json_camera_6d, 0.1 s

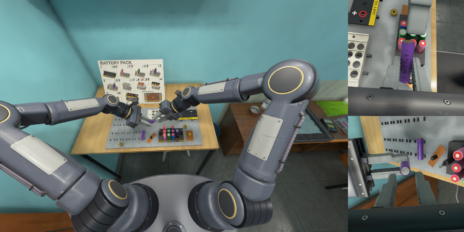R -83 15 675, -71 44 55, 70 39 59, 29. L -132 36 708, 70 40 60, 6 80 -60, 17. Base. Camera 742, 0 -59 -81
{"right": {"position": [-0.083, 0.015, 0.675], "rotation": [-0.042, -0.809, 0.586, 0.702, 0.393, 0.593], "gripper": 0.029}, "left": {"position": [-0.132, 0.036, 0.708], "rotation": [0.713, -0.454, -0.535, 0.059, 0.799, -0.599], "gripper": 0.017}, "base": [0.000, 0.000, 0.000]}

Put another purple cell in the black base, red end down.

{"right": {"position": [-0.083, 0.015, 0.674], "rotation": [-0.041, -0.808, 0.587, 0.703, 0.394, 0.592], "gripper": 0.029}, "left": {"position": [-0.130, 0.036, 0.708], "rotation": [0.709, -0.439, -0.552, 0.045, 0.810, -0.585], "gripper": 0.000}, "base": [0.000, 0.000, 0.000]}
